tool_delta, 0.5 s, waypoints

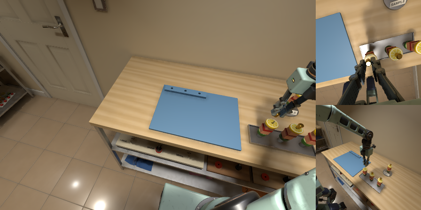R 475 477 352, 0 100 1, 97 0 -26, 17. Base. Camera 659, 0 78 63, 100 0 0

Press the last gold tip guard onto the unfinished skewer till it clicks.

R493506502500499500483 B500500500
